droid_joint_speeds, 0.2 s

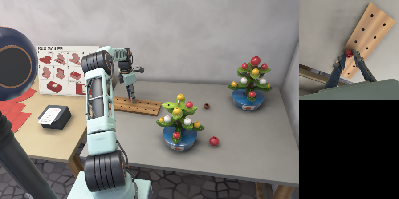R joints -20 57 -16 63 16 61 54, 658 132 48, 1 0 -100, -77 -64 -1, 27. Torso joints 288. Base. Camera -312 -261 890, 73 22 -64, 20 -97 -10

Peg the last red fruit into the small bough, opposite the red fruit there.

[0.01, -0.21, -0.02, 0.10, -0.03, 0.11, -0.03, 0.85, 0.000, 0.000, 0.000, 0.00]
